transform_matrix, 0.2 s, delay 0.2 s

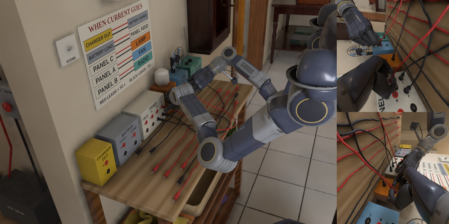R 602 -213 89, 77 2 -63, -3 100 0, 2, tips 19 34 107, 19 56 107, 7 45 63, -11 43 55, -22 42 51. L 644 -75 67, 72 0 -70, 0 100 0, 1, tips 17 -34 107, 18 -57 108, 7 -44 70, -10 -40 62, -21 -40 56. Base. Camera 61 919 757, 43 -74 -52, -88 -46 -7
right matrix: -0.632 -0.026 0.775 0.602 -0.014 1.000 0.023 -0.213 -0.775 0.004 -0.632 0.089; gripper: 0.002; thumb: 0.019 0.034 0.107; index: 0.019 0.056 0.107; middle: 0.007 0.045 0.063; ring: -0.011 0.043 0.055; little: -0.022 0.042 0.051
left matrix: -0.695 0.003 0.719 0.644 0.004 1.000 0.000 -0.075 -0.719 0.003 -0.695 0.067; gripper: 0.001; thumb: 0.017 -0.034 0.107; index: 0.018 -0.057 0.108; middle: 0.007 -0.044 0.070; ring: -0.010 -0.040 0.062; little: -0.021 -0.040 0.056
base: 0.000 0.000 0.000

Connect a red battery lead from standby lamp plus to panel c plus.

right gripper: 0.000; thumb: 0.019 0.044 0.101; index: 0.021 0.048 0.103; ring: -0.010 0.043 0.056; little: -0.022 0.042 0.050
left matrix: -0.687 0.004 0.727 0.652 0.005 1.000 -0.001 -0.073 -0.727 0.003 -0.687 0.068; gripper: 0.000; thumb: 0.018 -0.044 0.101; index: 0.020 -0.047 0.103; middle: 0.007 -0.044 0.065; ring: -0.010 -0.041 0.059; little: -0.021 -0.040 0.053
